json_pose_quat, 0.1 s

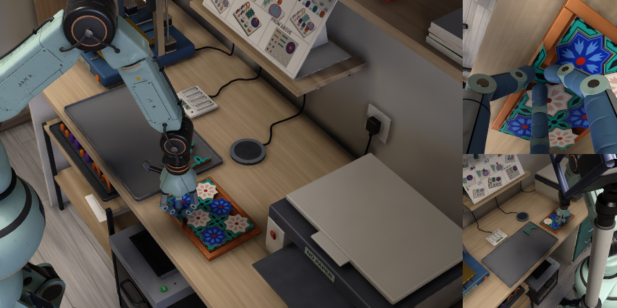R 367 -216 46, 0 0 -100, 100 2 0, 12, tips 0 -14 147, 12 7 148, -12 7 148. Base. Camera -239 -1265 1372, 43 59 -68, 82 -57 3
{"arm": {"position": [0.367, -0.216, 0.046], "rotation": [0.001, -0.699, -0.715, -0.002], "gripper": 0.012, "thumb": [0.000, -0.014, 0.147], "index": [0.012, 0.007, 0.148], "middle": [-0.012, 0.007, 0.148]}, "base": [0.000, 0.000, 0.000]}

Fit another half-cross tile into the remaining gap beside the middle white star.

{"arm": {"position": [0.373, -0.216, 0.046], "gripper": 0.000, "thumb": [0.000, -0.008, 0.144], "index": [0.003, 0.002, 0.143], "middle": [-0.003, 0.002, 0.143]}}
